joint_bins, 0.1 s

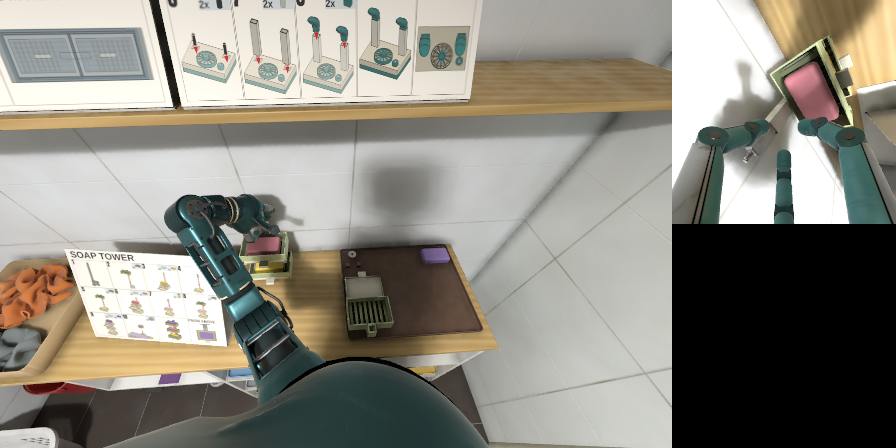R joints -56 40 95 -59 -104 -104, 488 369 1080, 45 16 -88, -69 69 -23, 40, tips 0 -29 152, 24 14 152, -24 14 152. Torso joints 710. Base. Head 16 49. Camera 105 22 1603, 63 18 -75, 27 -96 0

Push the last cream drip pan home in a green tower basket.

128 119 143 128 124 144 69 128 128 128 128 128 128 128 128 128 128 128 128 128 128 128
